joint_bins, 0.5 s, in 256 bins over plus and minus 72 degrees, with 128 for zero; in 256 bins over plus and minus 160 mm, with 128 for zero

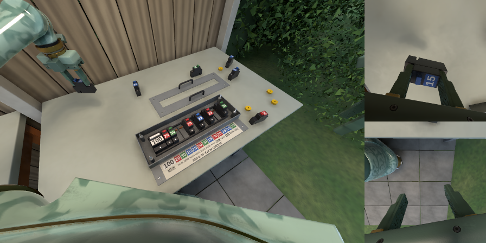R joints 126 80 -107 116 -122 121 -59, 391 -400 213, 0 0 -100, 80 -60 0, 66. L joints 80 67 -62 80 125 -126 -116, 491 501 155, -1 1 -100, 16 -99 -2, 43. Torso joints 326. Base. Head 9 56. Camera 141 11 490, 55 9 -83, 15 -99 0

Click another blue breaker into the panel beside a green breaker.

128 128 128 128 128 128 128 154 129 123 124 168 138 125 144 71 128 128 128 128 128 128
